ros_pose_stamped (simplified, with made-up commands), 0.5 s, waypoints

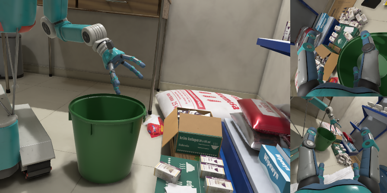R 446 -111 495, -21 97 -9, 96 19 -19, 126, tips 0 -73 123, 72 0 123, 0 72 123, -72 0 123. L 323 455 373, 72 31 -62, 40 -92 1, 126, tips 0 73 123, 73 0 123, 0 -73 123, -73 0 123. Camera 970 23 567, -75 59 -31, 59 80 10
right_pose: {position: {x: 0.4461, y: -0.1107, z: 0.4950}, orientation: {x: -0.517, y: -0.528, z: -0.371, w: 0.562}}
right_gripper: {position: 0.1261}
right_thumb: {thumb_x: 0.0000, thumb_y: -0.0725, thumb_z: 0.1232}
right_index: {index_x: 0.0724, index_y: 0.0000, index_z: 0.1233}
right_middle: {middle_x: 0.0000, middle_y: 0.0724, middle_z: 0.1233}
right_ring: {ring_x: -0.0724, ring_y: 0.0000, ring_z: 0.1233}
left_pose: {position: {x: 0.3227, y: 0.4545, z: 0.3728}, orientation: {x: -0.880, y: -0.185, z: -0.429, w: 0.085}}
left_gripper: {position: 0.1261}
left_thumb: {thumb_x: 0.0000, thumb_y: 0.0727, thumb_z: 0.1233}
left_index: {index_x: 0.0727, index_y: 0.0000, index_z: 0.1230}
left_middle: {middle_x: 0.0000, middle_y: -0.0731, middle_z: 0.1226}
left_ring: {ring_x: -0.0729, ring_y: 0.0000, ring_z: 0.1229}

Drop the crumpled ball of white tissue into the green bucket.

right_pose: {position: {x: 0.4461, y: -0.1107, z: 0.4955}, orientation: {x: -0.516, y: -0.529, z: -0.372, w: 0.562}}
left_pose: {position: {x: 0.3376, y: 0.4691, z: 0.3840}, orientation: {x: -0.881, y: -0.184, z: -0.428, w: 0.084}}
left_thumb: {thumb_x: 0.0000, thumb_y: 0.0723, thumb_z: 0.1232}
left_index: {index_x: 0.0726, index_y: 0.0000, index_z: 0.1231}
left_middle: {middle_x: 0.0000, middle_y: -0.0730, middle_z: 0.1227}
left_ring: {ring_x: -0.0730, ring_y: 0.0000, ring_z: 0.1226}
